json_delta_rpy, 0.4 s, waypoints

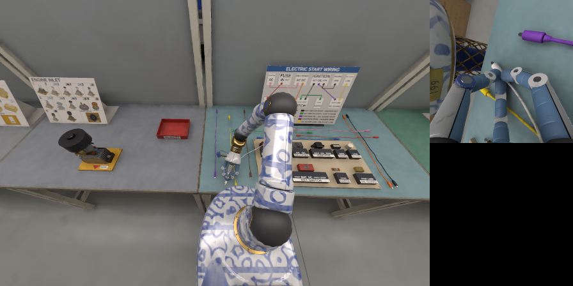R 306 82 14, -73 28 -62, 58 -22 -78, 1, tips 0 -9 146, 8 3 143, -7 3 144. Base. Head 0 55. Camera 12 151 769, 57 0 -82, 0 -100 0

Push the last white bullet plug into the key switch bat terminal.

{"arm": {"position": {"x": 0.1, "y": 0.1, "z": 4.4}, "rotation": {"roll": -0.1, "pitch": 0.0, "yaw": 0.0}, "thumb": {"thumb_x": 0.0, "thumb_y": 9.6, "thumb_z": -5.2}, "index": {"index_x": -11.1, "index_y": -1.7, "index_z": -5.9}, "middle": {"middle_x": 11.1, "middle_y": -1.7, "middle_z": -6.1}}, "base": {"forward": 0.1, "left": 0.1, "turn_left": 0.0}}
